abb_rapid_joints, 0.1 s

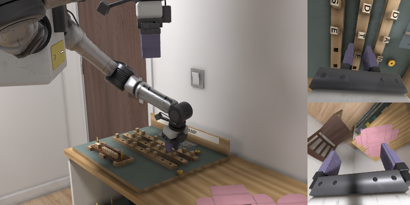R joints 139 75 -120 126 -71 97 -131, 365 -367 1401, 0 0 -100, 0 100 0, 94. L joints 39 32 -69 78 46 -93 -12, 461 268 911, -20 30 -93, 83 56 0, 24. Torso joints 662. Base. Camera 332 -1241 1513, 4 96 -26, 100 -5 -4
T_ROB_R: MoveAbsJ [139.0,75.3,-120.2,126.2,-70.5,97.5,-131.1], vmax, fine, tool0;
T_ROB_R: g_MoveTo 94.0;
T_ROB_L: MoveAbsJ [39.1,32.3,-69.2,77.6,46.2,-93.1,-11.9], vmax, fine, tool0;
T_ROB_L: g_MoveTo 24.0;
Set_torso [662.2];
Set_base [0.0,0.0,0.0];

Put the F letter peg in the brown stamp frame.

T_ROB_L: MoveAbsJ [38.8,31.8,-69.4,76.5,45.6,-92.0,-12.2], vmax, fine, tool0;
